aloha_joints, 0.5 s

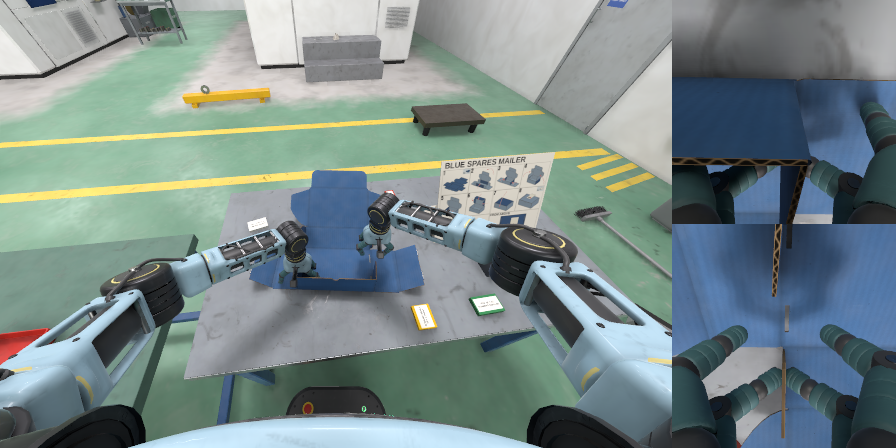R joints 67 21 -93 64 69 -66 -42, 557 -126 66, 12 0 -99, 1 100 0, 55, tips 19 -36 131, 19 36 131, -19 6 125, -19 -7 125. L joints 51 24 -81 72 57 -73 -41, 477 117 14, 0 0 -100, 2 100 0, 112, tips 18 67 130, 19 -67 131, -19 -6 123, -19 7 124. Torso joints 810. Base. Head 0 50. Camera 125 0 706, 64 0 -77, 0 -100 0
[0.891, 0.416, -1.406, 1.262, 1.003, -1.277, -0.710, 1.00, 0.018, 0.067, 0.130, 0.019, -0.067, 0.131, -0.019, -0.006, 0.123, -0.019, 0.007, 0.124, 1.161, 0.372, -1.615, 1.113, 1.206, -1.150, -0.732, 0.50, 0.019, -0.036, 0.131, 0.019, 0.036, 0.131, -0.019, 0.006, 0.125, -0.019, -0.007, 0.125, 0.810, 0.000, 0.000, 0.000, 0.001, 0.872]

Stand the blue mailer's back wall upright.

[0.885, 0.382, -1.421, 1.203, 0.987, -1.272, -0.705, 0.92, 0.019, 0.066, 0.131, 0.019, -0.062, 0.133, -0.019, 0.009, 0.115, -0.019, -0.009, 0.116, 1.137, 0.394, -1.617, 1.157, 1.218, -1.175, -0.699, 0.50, 0.019, -0.036, 0.131, 0.019, 0.036, 0.131, -0.019, -0.009, 0.116, -0.019, 0.008, 0.116, 0.809, 0.000, 0.000, 0.000, 0.002, 0.872]
